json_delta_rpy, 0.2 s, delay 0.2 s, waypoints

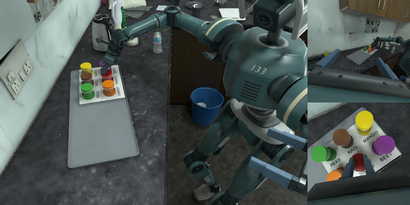R 480 -535 945, 38 -27 -89, -58 -82 0, 28. L 343 319 1240, 47 -88 -7, -88 -45 -17, 110. Base. Camera 682 512 1652, -30 -68 -67, -91 42 -1

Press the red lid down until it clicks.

{"right": {"position": {"x": -4.4, "y": -19.7, "z": 12.6}, "rotation": {"roll": 0.5, "pitch": 1.6, "yaw": 0.7}}, "left": {"position": {"x": 2.9, "y": -2.6, "z": 0.2}, "rotation": {"roll": 0.2, "pitch": 0.2, "yaw": 0.0}}}
